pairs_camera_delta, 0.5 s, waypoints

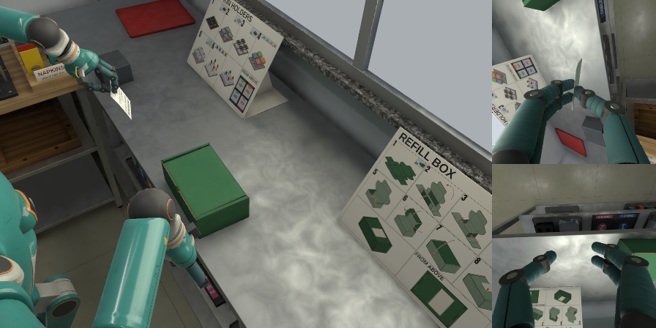R -103 211 870, 20 58 79, -54 -60 58, 53, tips 0 -36 146, 12 34 147, -12 34 147. L -383 -216 1219, 43 41 80, -87 43 24, 0, tips 0 7 145, 12 -6 146, -12 -7 146. Base. Camera 948, 0 -70 -72

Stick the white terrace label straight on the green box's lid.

R: position x=+0 y=+0 z=+0 grip=+1 thumb thumb_x=+0 thumb_y=-1 thumb_z=+0 index index_x=+0 index_y=+1 index_z=+0 middle middle_x=+0 middle_y=+0 middle_z=+0 | L: position x=+0 y=+0 z=+0 rotation rx=+0.0 ry=+0.0 rz=-0.2 thumb thumb_x=+0 thumb_y=-7 thumb_z=-3 index index_x=+0 index_y=+9 index_z=-4 middle middle_x=+0 middle_y=+6 middle_z=-3 | base forward=+4 left=-18 turn_left=+0.0
